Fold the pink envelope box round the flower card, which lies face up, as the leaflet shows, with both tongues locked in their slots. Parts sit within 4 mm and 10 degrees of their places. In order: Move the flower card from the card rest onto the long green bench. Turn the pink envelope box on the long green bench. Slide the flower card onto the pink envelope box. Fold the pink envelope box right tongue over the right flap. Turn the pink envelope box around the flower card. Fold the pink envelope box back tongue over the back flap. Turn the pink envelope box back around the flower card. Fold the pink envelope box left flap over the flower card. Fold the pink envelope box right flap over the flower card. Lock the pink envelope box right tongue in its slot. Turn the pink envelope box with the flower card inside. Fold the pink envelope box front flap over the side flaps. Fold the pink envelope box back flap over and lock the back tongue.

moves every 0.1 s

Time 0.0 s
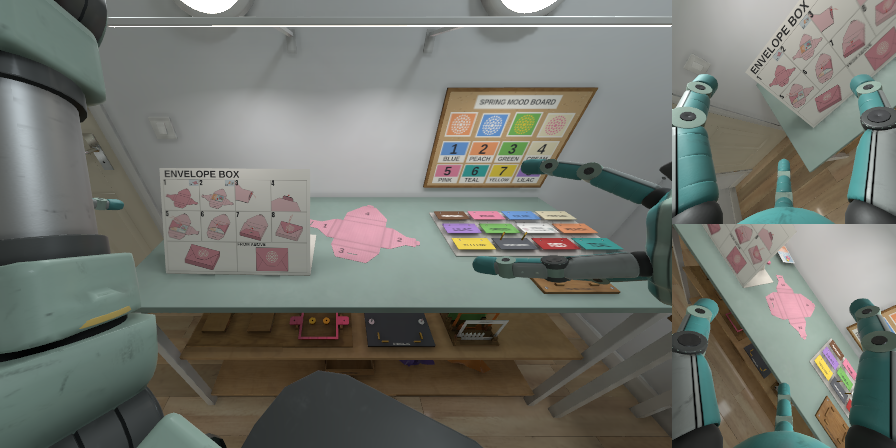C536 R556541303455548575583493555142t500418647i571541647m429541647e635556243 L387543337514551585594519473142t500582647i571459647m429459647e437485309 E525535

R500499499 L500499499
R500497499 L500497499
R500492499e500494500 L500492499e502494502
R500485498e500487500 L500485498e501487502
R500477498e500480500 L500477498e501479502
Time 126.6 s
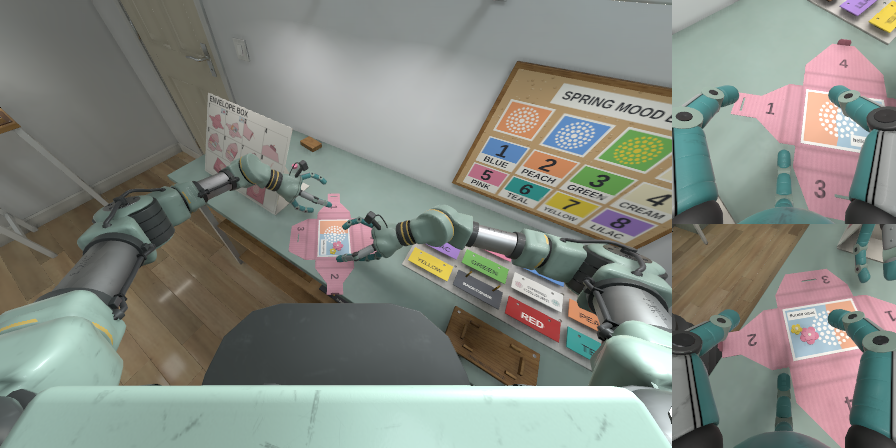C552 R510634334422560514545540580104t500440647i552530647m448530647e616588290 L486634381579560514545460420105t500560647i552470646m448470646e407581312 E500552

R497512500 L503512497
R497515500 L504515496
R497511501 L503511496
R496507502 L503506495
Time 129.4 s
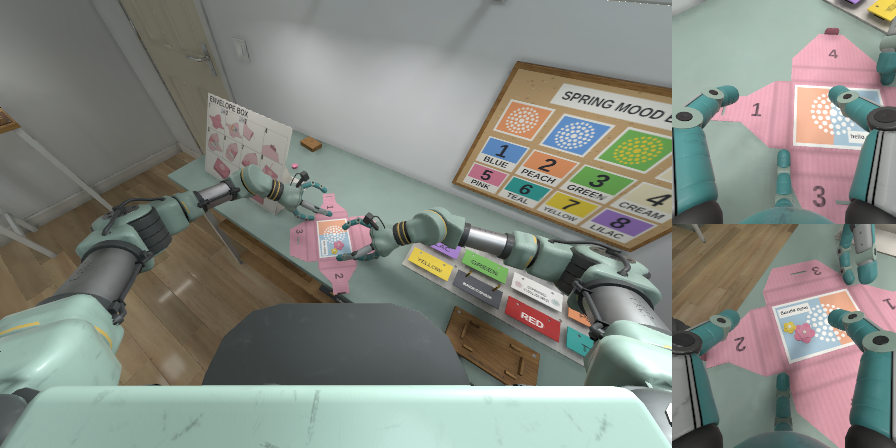C552 R510640338422560514545540580104t500440647i552530647m448529647e613591291 L486639376579560514545460420105t500560647i552470646m448470646e405585310 E500552

R513499514m497504500 L487499482
R514499519 L487499478
R514499523 L486499473
R513499527500500501500m496505500 L488500469e476496485
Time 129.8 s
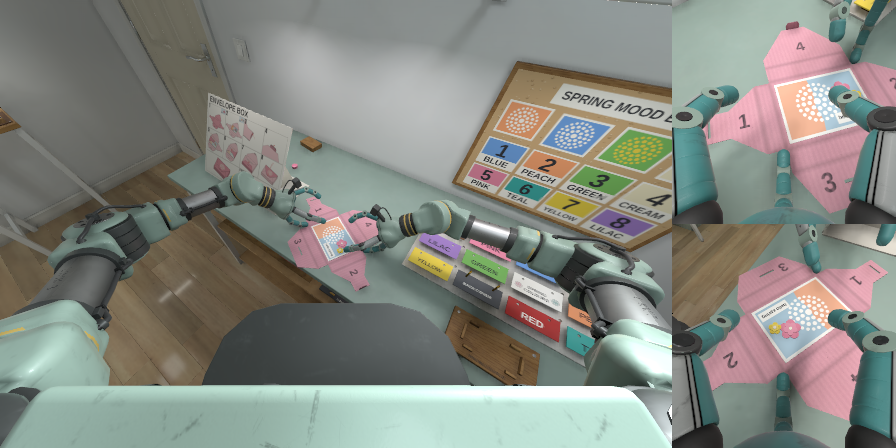C552 R515640346422561513545540580104t500440647i552530647m448529647e614590291 L481639368578560515545461420105t500560647i552470646m448469647e397584305 E500552

R510499530m496505499 L490500466m495499500
R507499532 L494500465
R503499532m497506499 L498500464m494500500
R499500532 L502500463
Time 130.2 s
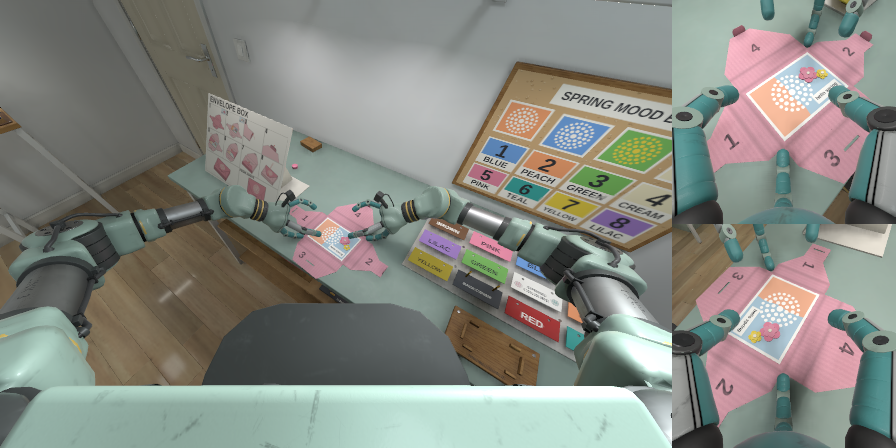C552 R518640357421560513544541580105t500440647i552530647m447530647e610590296 L479640356578561515545461420105t500560647i552470646m449469647e388582299 E500552

R495500532 L506500463
R491500530 L509499466m493500499
R490500526 L511499470m493500499
R490500521 L511500475m493500499
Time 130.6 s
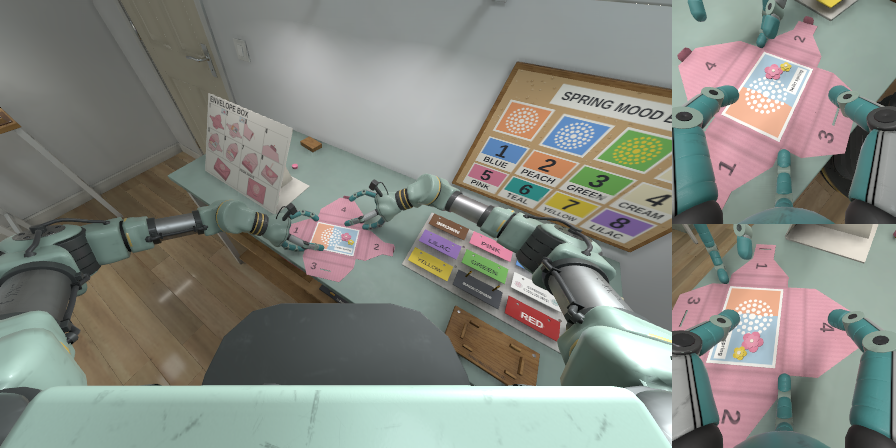C552 R516640368421560513544541580105t500440647i552530647m448531647e602590302 L482640344578560515545461420105t500560647i552470646m447470647e383581295 E500552

R491500516 L511500481
R492500511 L509500486
R493500507 L507499490
R497499504 L504499492
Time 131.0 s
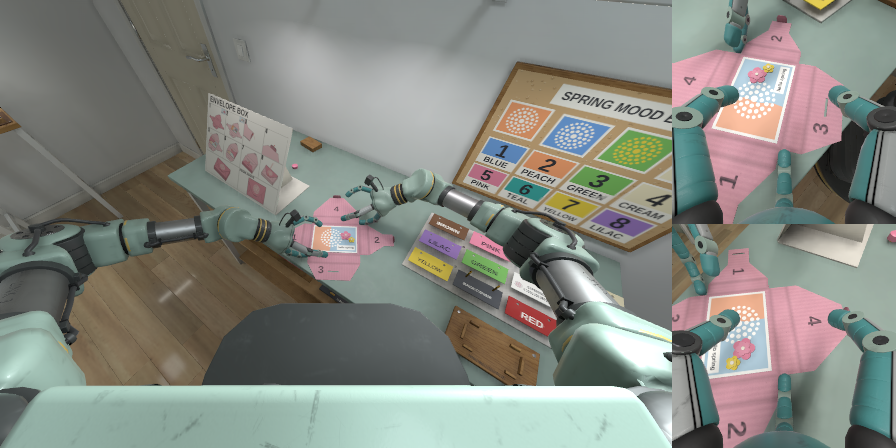C552 R513640372421560513544540580105t500440647i552530647m448531647e596590306 L484640340578560514545461420105t500560647i552470646m447470647e383580295 E500552

R500498503m497503500 L501498494
R503495503 L498495494
R504491504 L496491493
R505486504 L496485494m496498500
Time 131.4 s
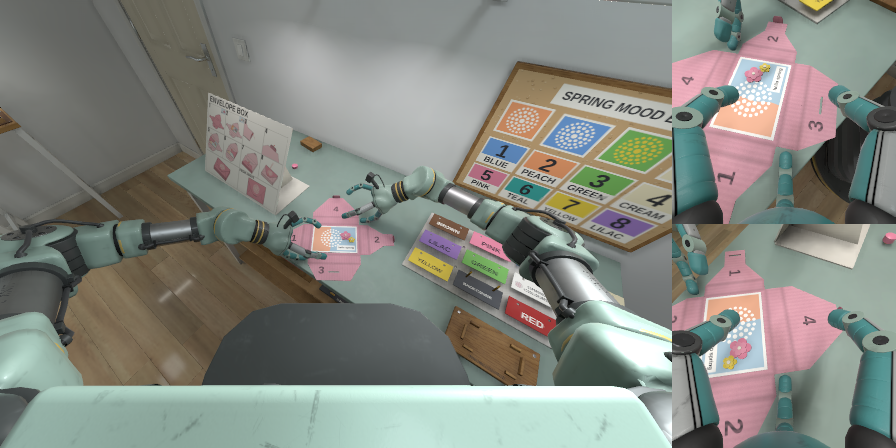C552 R514638374421560513544540580107t500440647i552530647m445534647e596589306 L483638338578560514545460420108t500560647i552470646m442470646e381579293 E500552

R504481503m501498500 L497480495m502499500
R497482501498503500500m502497500 L494482499m505500500
R486490500493507501500 L488489504500500501500
R477499500489511502500 L482496510500500502500m503501500
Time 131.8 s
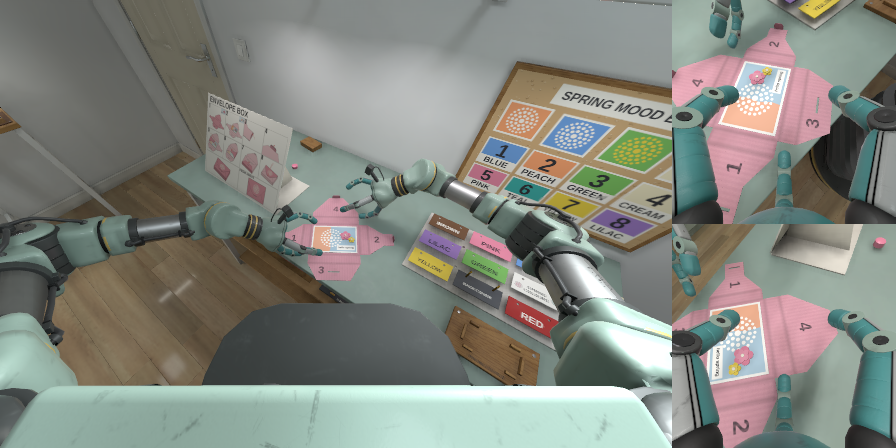C552 R512634375421560515548545575105t500440647i552530647m447531647e596586307 L480633338578561514546460420106t500560647i552470646m446469646e378576292 E500552

R473503501487513503500m501499500 L479500513499500503500
R472503501487514503500 L479501513
R472503500487514503500 L480501513500500502500
R473502500487514503500 L479501512500500502500
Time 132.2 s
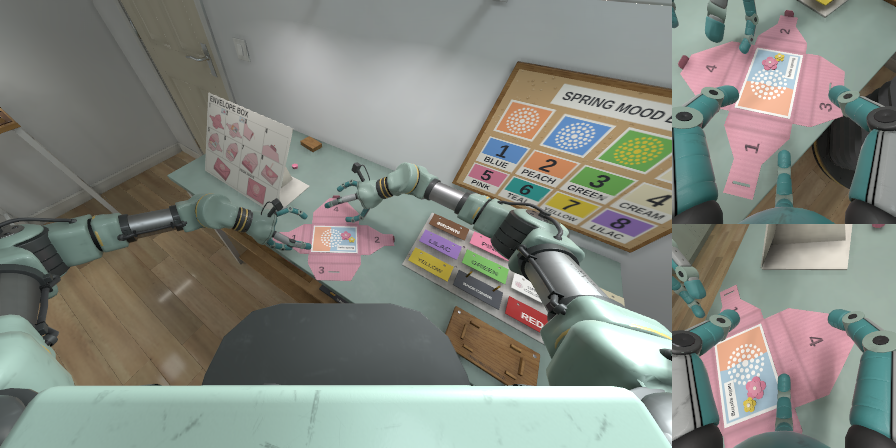C552 R501635376422560518558558557105t500440647i552530647m447531647e591588309 L472634343576563514546461420106t500560647i552470646m447470646e377575290 E500552

R473502500487514503500 L479500512500500503500
R474502500487514503500 L479500512
R473503500487514503500 L480500512500500503500
R474503501487514503500 L479501512
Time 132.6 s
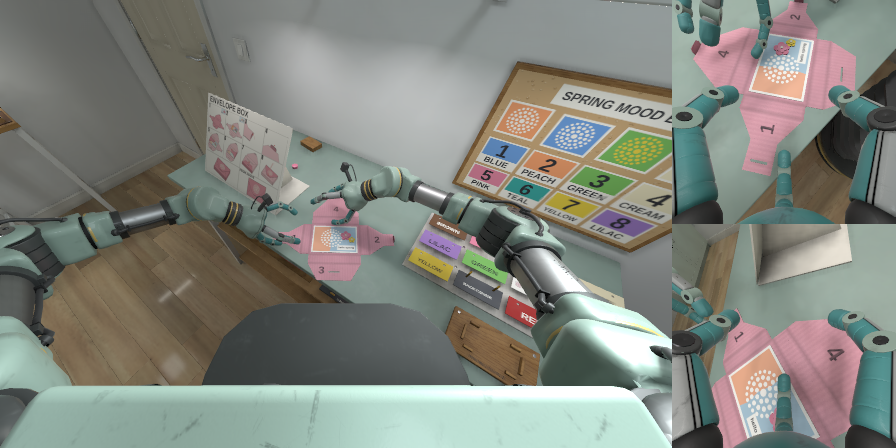C552 R491637376423561521564569535105t500440647i552530647m447531647e585589312 L464635348574566514548462421106t500560647i552470646m447470646e376574289 E500552

R473503501487514503500 L480500513500500503500
R473502500487514503500 L479500513
R473503499487514502500 L480500513499500503500
R474502500487514502500 L480501512
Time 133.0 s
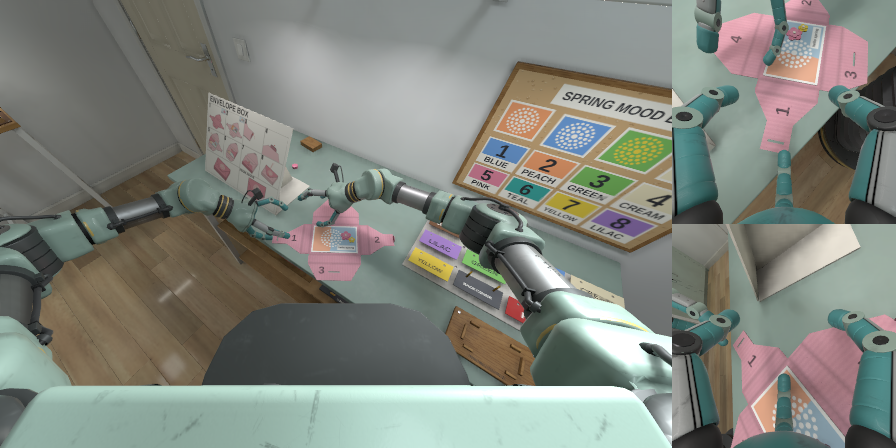C552 R481639377425562524566575511105t500440647i552530647m447531647e577589314 L456635354572568513549463421106t500560647i552470646m447470646e376574289 E500552

R474502500487514503500 L480500512500500503500
R479502500489511503500 L484500509
R488500499 L491499505
hold
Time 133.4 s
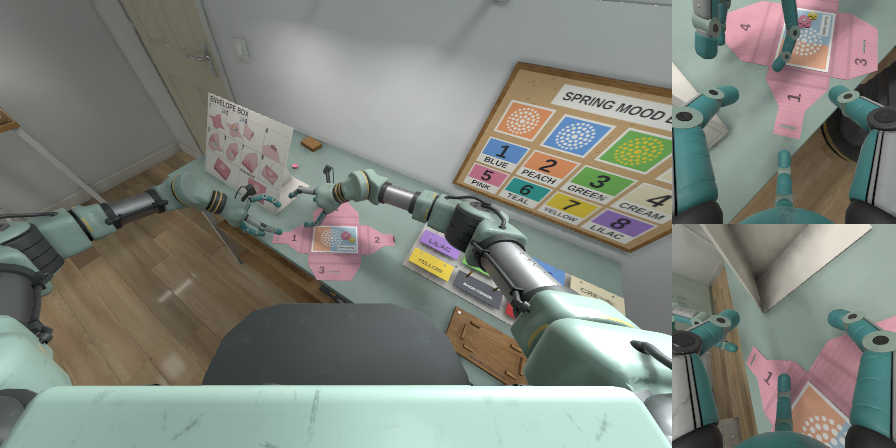C552 R474640378427563526564577494105t500440647i552530647m447531647e570589316 L450636357571569513549464421106t500560647i552470646m447470646e377573289 E500552

R501498499500501500500
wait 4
R501498498
L502498499
R502498498
